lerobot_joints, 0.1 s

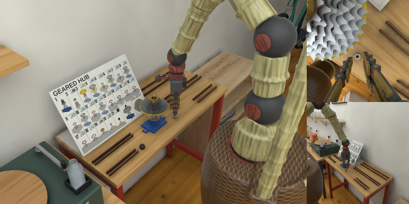R joints 30 6 40 108 -1 26 127, 409 -216 60, -1 0 -100, 40 -92 0, 28. Torso joints 216. Base. Camera 55 821 919, 33 -73 -60, -91 -41 -1
{"j1.pos": 29.6, "j2.pos": 6.4, "j3.pos": 40.2, "j4.pos": 107.5, "j5.pos": -0.6, "j6.pos": 26.0, "j7.pos": 127.2, "grip.pos": 21, "t1.pos": 216.0, "forward.pos": 0.0, "left.pos": 0.0, "turn_left.pos": 0.0}

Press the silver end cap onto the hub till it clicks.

{"j1.pos": 29.7, "j2.pos": 6.8, "j3.pos": 40.5, "j4.pos": 107.4, "j5.pos": -0.5, "j6.pos": 25.5, "j7.pos": 126.9, "grip.pos": 21, "t1.pos": 216.1, "forward.pos": 0.1, "left.pos": 0.0, "turn_left.pos": 0.0}
